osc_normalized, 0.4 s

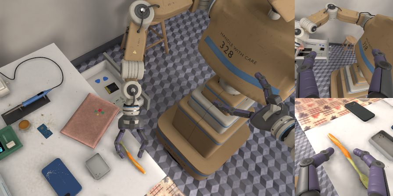R 619 -16 290, 49 63 -60, 79 -61 0, 44, tips 0 -31 146, 0 30 147. L 318 100 569, -26 -92 -31, -94 16 30, 126, tips 0 75 146, 0 -74 147. Camera 777 186 1097, -38 -37 -85, -76 65 6

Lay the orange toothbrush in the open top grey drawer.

[-0.002, -0.003, -0.062, 0.004, 0.012, 0.000, 0.29, 0.000, 0.000, 0.000, 0.000, 0.000, 0.000, -0.003, 0.000, 0.001, 0.000, 0.000, 0.000, -1.00, 0.000, 0.000, 0.000, 0.000, 0.000, 0.000]
